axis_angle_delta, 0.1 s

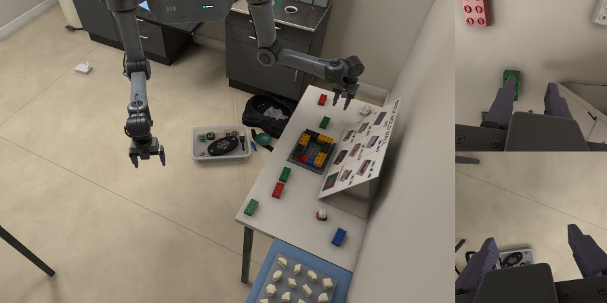R 469 -206 119, 0 0 -100, 0 -100 0, 94. L 209 628 100, 1 0 -100, 61 79 0, 40. Base. Camera 1285 37 1193, -62 5 -79, 9 100 -1

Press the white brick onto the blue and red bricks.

right position: 0.0 0.0 0.0
left position: -1.3 5.3 0.8; rotation: 0.16 -0.05 -0.99 1.3
base: 0.0 0.0 0.0
